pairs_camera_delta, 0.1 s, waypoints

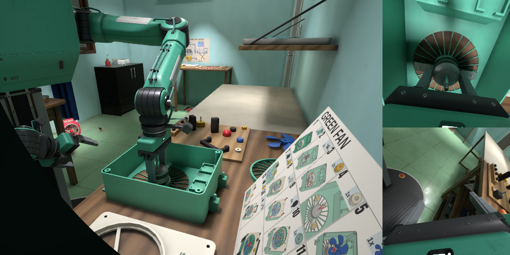R -386 93 751, 27 24 93, 77 -64 -6, 110. L -99 128 626, 1 93 36, -33 35 -88, 59. Base. Camera 1153, -1 -93 -37

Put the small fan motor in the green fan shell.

R: position x=+0 y=+0 z=+0 rotation rx=+0.0 ry=+0.0 rz=-0.1 | L: position x=+0 y=+5 z=+2 rotation rx=+0.1 ry=+0.1 rz=-0.1 grip=-10
